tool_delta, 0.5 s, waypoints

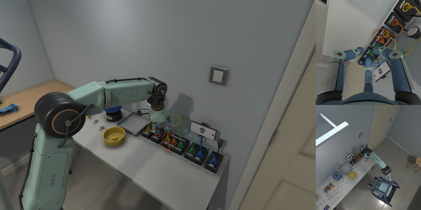R 13 566 656, 11 98 15, 55 -19 81, 26, tips 0 -21 146, 18 10 147, -18 11 147. Base. Camera 818, 0 54 84, 100 1 0

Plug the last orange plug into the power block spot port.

R500499499501500500501i500501500m499500500 B500500500
